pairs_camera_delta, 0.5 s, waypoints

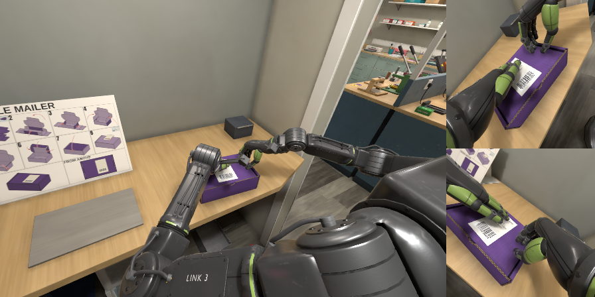R 85 60 813, -36 77 52, -67 -61 43, 14, tips 15 32 124, 21 61 125, 4 61 126, -13 62 122, -27 64 109. L -18 125 746, 4 82 57, -2 57 -82, 29, tips 55 -104 74, 27 -143 97, 4 -154 102, -18 -145 98, -39 -123 85. Base. Camera 1454, 10 -81 -58

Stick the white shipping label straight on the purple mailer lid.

R: position x=-1 y=+6 z=+5 rotation rx=-0.1 ry=+0.2 rz=-0.1 grip=+4 thumb thumb_x=+1 thumb_y=-3 thumb_z=+1 middle middle_x=+0 middle_y=+0 middle_z=-1 ring ring_x=+0 ring_y=-1 ring_z=+0 little little_x=+0 little_y=-1 little_z=+0 | L: position x=+13 y=+18 z=-11 rotation rx=-1.8 ry=-0.5 rz=-0.5 grip=-3 thumb thumb_x=+0 thumb_y=+0 thumb_z=+0 index index_x=+0 index_y=+0 index_z=+0 middle middle_x=-7 middle_y=+5 middle_z=+5 little little_x=+0 little_y=+0 little_z=+0 | base forward=+0 left=+0 turn_left=+0.0
